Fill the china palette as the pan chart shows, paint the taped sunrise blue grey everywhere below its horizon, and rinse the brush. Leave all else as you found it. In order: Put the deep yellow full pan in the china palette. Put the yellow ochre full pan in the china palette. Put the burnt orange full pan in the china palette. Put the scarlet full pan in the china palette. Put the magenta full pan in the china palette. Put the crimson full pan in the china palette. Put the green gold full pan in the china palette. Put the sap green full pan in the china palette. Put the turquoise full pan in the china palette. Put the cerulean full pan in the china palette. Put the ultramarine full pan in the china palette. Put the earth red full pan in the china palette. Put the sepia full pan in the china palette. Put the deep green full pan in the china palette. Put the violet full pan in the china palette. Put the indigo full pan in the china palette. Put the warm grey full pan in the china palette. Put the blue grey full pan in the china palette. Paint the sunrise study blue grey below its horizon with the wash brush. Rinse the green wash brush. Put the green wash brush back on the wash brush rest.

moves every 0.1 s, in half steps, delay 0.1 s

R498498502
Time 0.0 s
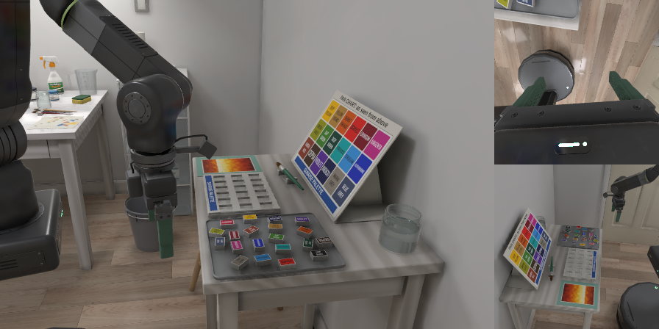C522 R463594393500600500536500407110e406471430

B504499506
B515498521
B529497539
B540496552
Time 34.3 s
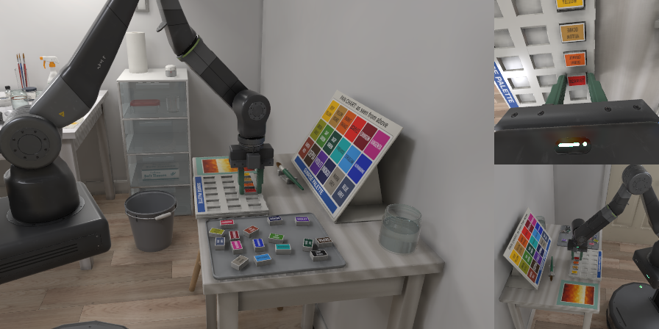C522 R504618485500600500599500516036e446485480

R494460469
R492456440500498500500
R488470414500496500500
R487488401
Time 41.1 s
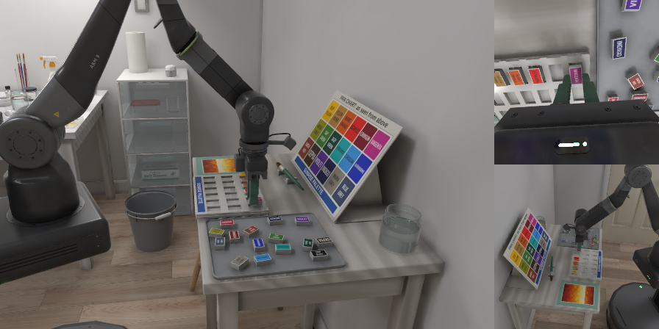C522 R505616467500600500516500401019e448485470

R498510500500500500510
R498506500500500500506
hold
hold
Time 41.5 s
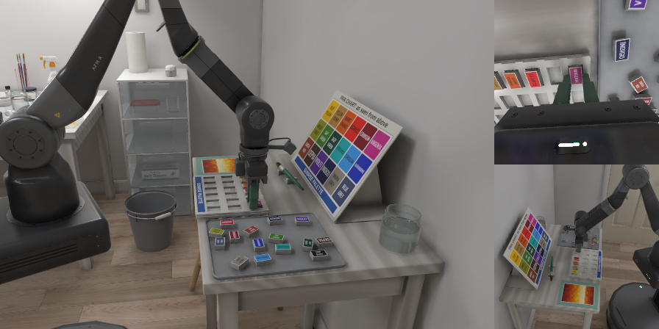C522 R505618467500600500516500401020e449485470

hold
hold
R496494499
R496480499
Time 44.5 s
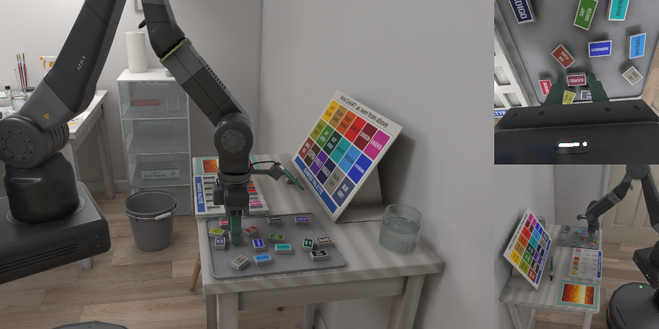C522 R494619433500600500515500401030e447482451

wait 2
R498496500500500500496
R498484500
R498472502500496500500
R499464506500484500500
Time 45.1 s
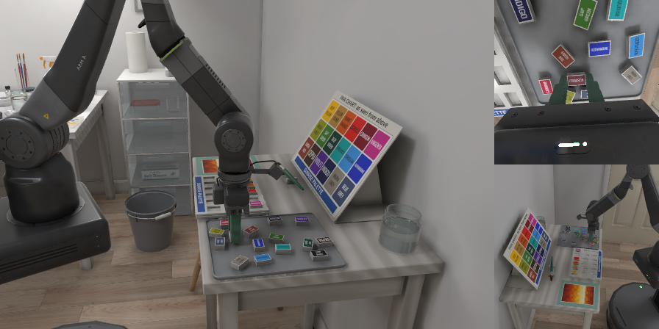C522 R494617433500600500515500401030e445481451

R501464510500472500500
R503470521500466500500
R506480533500462500500
R509488540500462500500
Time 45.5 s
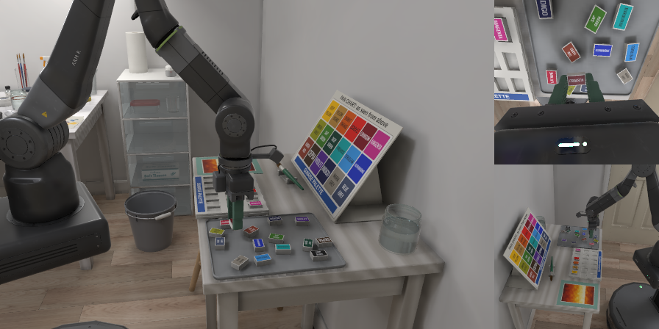C522 R495611436500600500535500406030e441478454

R509494540500462500500
R508498542500462500500
R506500541500464498500
R506500541500464498500
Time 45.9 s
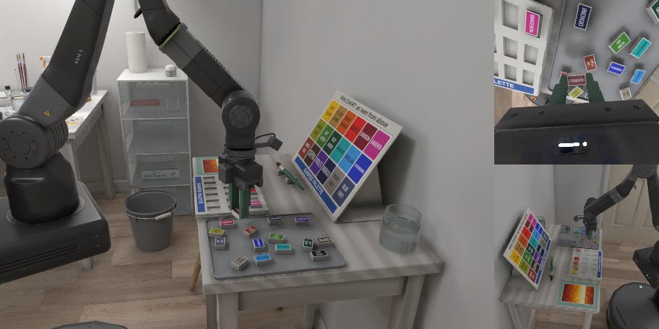C522 R497610445500600500560500420030e441478458

R509498540500462500500
R509498540500462500500
R508498542500462500500
R508498542500464500500
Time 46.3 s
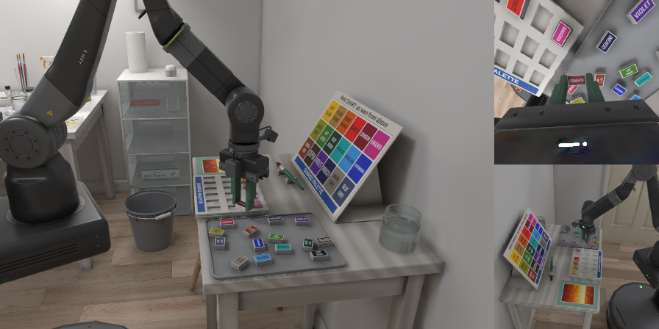C522 R499610453500600500580500440030e442479463

R509500540500464500500
R507500539500462500500
R507498539500462498500
R509498540502462498500
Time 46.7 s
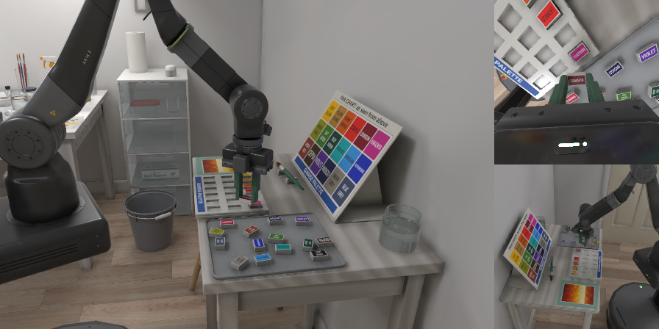C522 R502610462500600500593500464030e442480467

R509498540502464500500
R508500542500464500500
R509500540500462500500
R507506537500464500500
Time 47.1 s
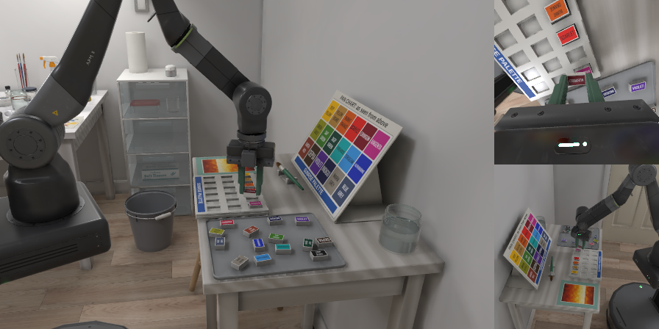C522 R504610471500600500600500491030e443481471

R506512531500466500500
R503514521500474498500
R501512508500484498500
R498506502500492500500
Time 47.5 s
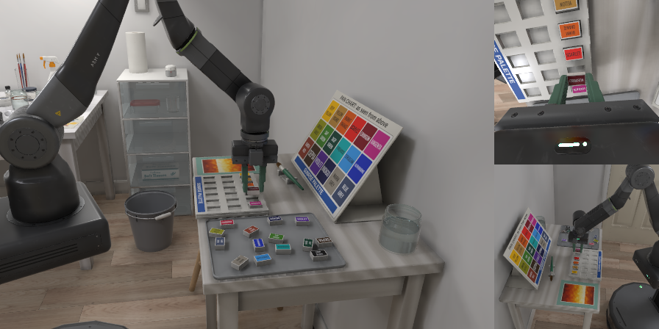C522 R505613476501600500599499513030e445483474

hold
hold
hold
R498504500
R496512499
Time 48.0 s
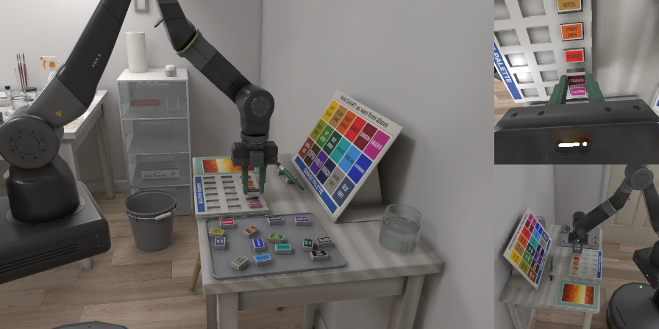C522 R505613476500600500599500515030e446484474

R496516499
R498516500
R498514500
R498510500500500500510
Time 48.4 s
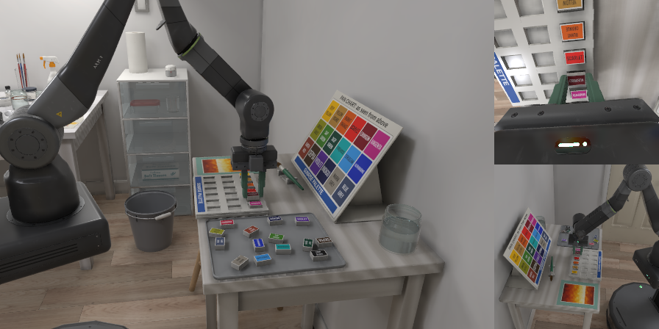C522 R505617476500600500599500515030e448486475

R498504500500500500506
hold
R498500500
hold
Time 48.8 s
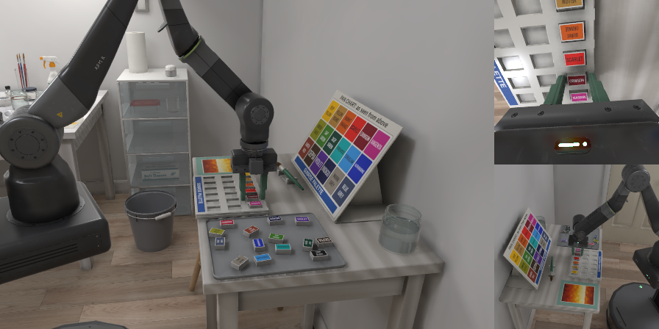C522 R505618476500600500599500515037e448486475

hold
R498496500
R498482500500502500500
R495468493500506500503
R482458469500514500500
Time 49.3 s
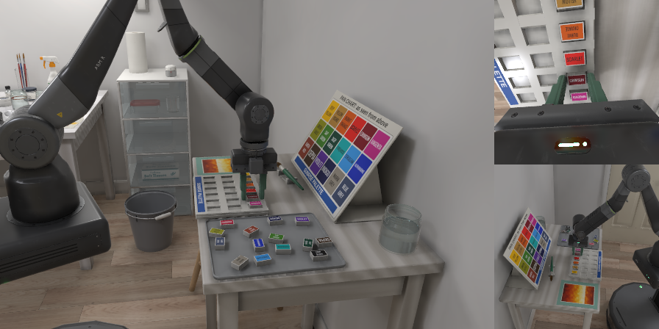C522 R505616476500600500599500514036e446484474

R468458441500520498500
R455472417500524500500
R450490406500526500500
R449500404500528500500
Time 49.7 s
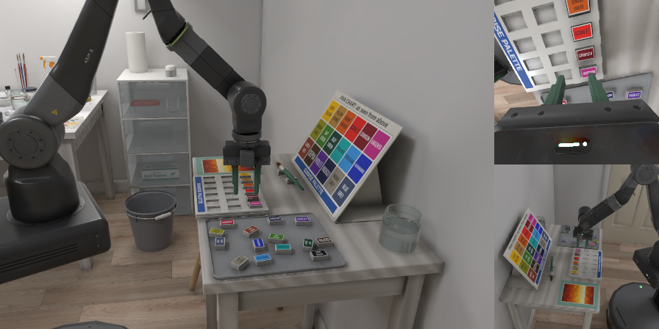C522 R498609463500600500600500499039e439478465

R449500404500526500500
R450502406500526500500
R453508415498524500500
R468518441498518502500
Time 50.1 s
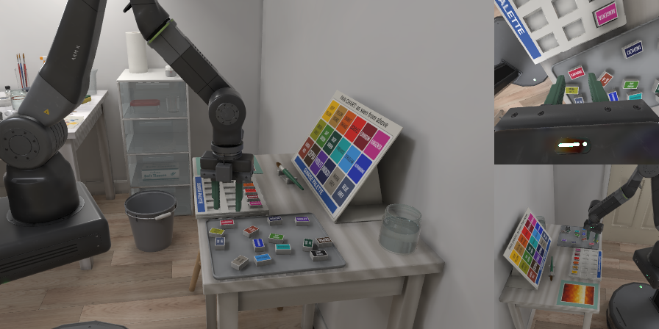C522 R488610443501600501598499479039e436475455

R482524471498512502500
R493518491
hold
hold
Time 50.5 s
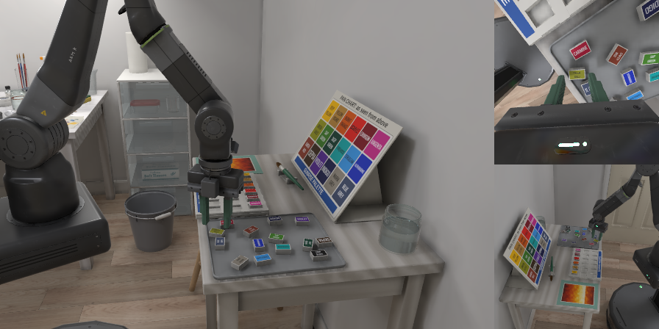C522 R484614436500600500596500472039e438476453

hold
hold
R500504500
R500510500
R498516502
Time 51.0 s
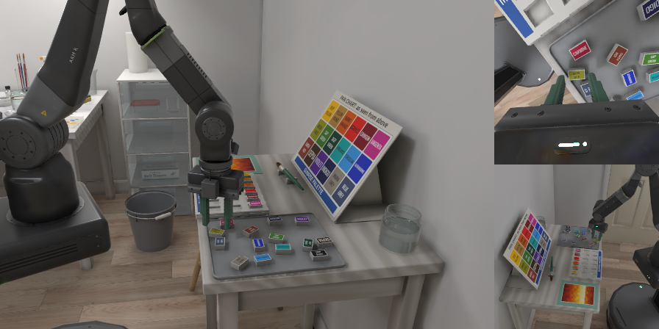C522 R485615436500600500596500472039e439477453

R498522502
R498520502
R498512500
R498504500
